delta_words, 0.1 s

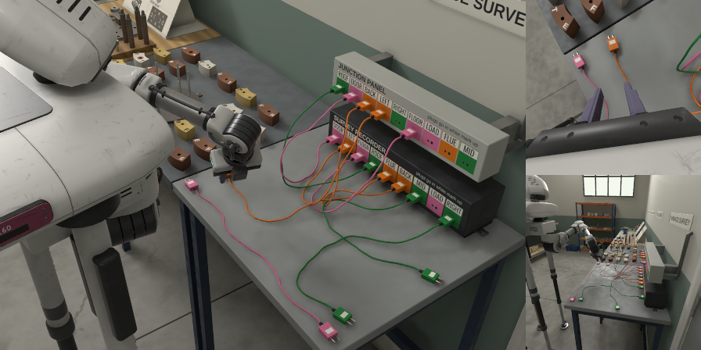R -74 848 1116, -14 86 48, 96 -1 29, 38. Base. Camera 941, 0 60 80, 100 0 0

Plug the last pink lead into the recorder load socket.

R left 47 down 16 away 28 ccw 7 B500500500
